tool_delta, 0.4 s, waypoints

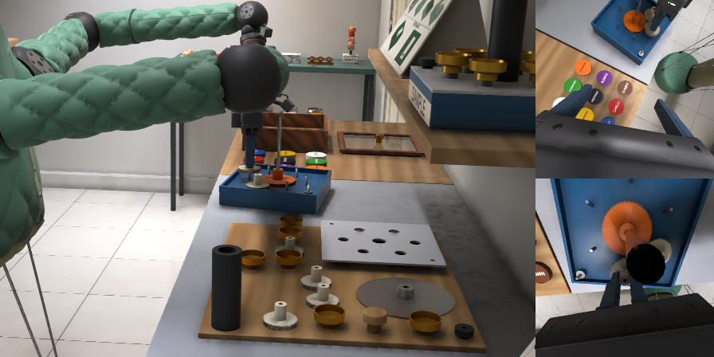R -28 461 1790, -1 100 0, 8 0 -100, 16. L -18 346 2052, 9 87 -48, -98 0 -19, 110. Base. Camera 547, 1 27 96, 100 -3 0

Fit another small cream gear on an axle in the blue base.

R500500506500500500484 L500500500500500500500 B500500500
